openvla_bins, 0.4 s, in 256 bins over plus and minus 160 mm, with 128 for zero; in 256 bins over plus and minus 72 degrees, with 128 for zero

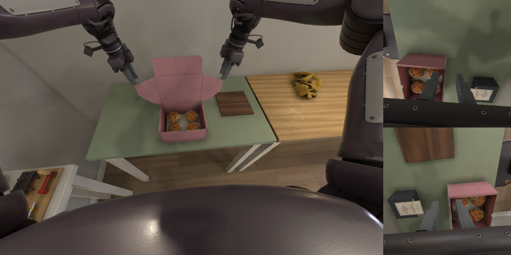R 146 -247 587, -17 54 82, 9 84 -53, 30. L -255 -215 566, 17 52 84, -9 -84 54, 31. Base. Head -6 57. Camera 645, 0 -53 -85

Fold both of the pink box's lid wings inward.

123 142 150 128 128 128 69 133 141 150 128 128 128 72 128 128 128 128 128
